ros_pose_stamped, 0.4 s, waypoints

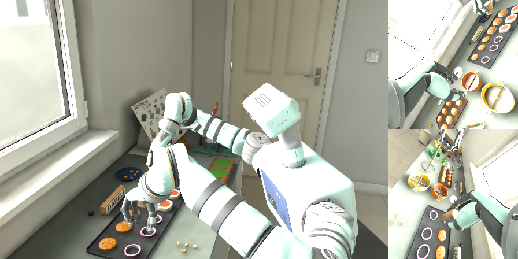R 490 -87 1071, 0 0 -100, 77 64 -1, 14, tips 12 24 104, 18 51 106, 3 52 105. L 552 196 1090, 0 -1 -100, -70 71 -1, 29, tips 13 -18 105, 18 -60 106, 3 -61 105. Base. Camera 547 778 1531, -17 -92 -36, -98 18 1
right_pose: {position: {x: 0.4902, y: -0.0869, z: 1.0713}, orientation: {x: -0.425, y: -0.905, z: 0.002, w: 0.001}}
right_gripper: {position: 0.0145}
right_thumb: {thumb_x: 0.0122, thumb_y: 0.0240, thumb_z: 0.1040}
right_index: {index_x: 0.0177, index_y: 0.0505, index_z: 0.1057}
right_middle: {middle_x: 0.0031, middle_y: 0.0516, middle_z: 0.1049}
left_pose: {position: {x: 0.5525, y: 0.1963, z: 1.0900}, orientation: {x: -0.381, y: 0.925, z: -0.003, w: 0.001}}
left_gripper: {position: 0.0292}
left_thumb: {thumb_x: 0.0128, thumb_y: -0.0184, thumb_z: 0.1049}
left_index: {index_x: 0.0178, index_y: -0.0599, index_z: 0.1058}
left_middle: {middle_x: 0.0033, middle_y: -0.0605, middle_z: 0.1049}
base: {forward: 0.0000, left: 0.0000, turn_left: 0.000}

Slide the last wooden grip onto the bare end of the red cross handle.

right_pose: {position: {x: 0.4899, y: -0.0846, z: 1.0713}, orientation: {x: -0.425, y: -0.905, z: 0.002, w: 0.001}}
right_gripper: {position: 0.0000}
right_thumb: {thumb_x: 0.0134, thumb_y: 0.0343, thumb_z: 0.1011}
right_index: {index_x: 0.0174, index_y: 0.0424, index_z: 0.1025}
right_middle: {middle_x: 0.0036, middle_y: 0.0478, middle_z: 0.1031}
left_pose: {position: {x: 0.5521, y: 0.1986, z: 1.0898}, orientation: {x: -0.381, y: 0.925, z: -0.004, w: 0.000}}
left_gripper: {position: 0.0293}
left_thumb: {thumb_x: 0.0130, thumb_y: -0.0184, thumb_z: 0.1049}
left_index: {index_x: 0.0179, index_y: -0.0598, index_z: 0.1058}
left_middle: {middle_x: 0.0033, middle_y: -0.0602, middle_z: 0.1053}
base: {forward: 0.0030, left: -0.0147, turn_left: -0.043}
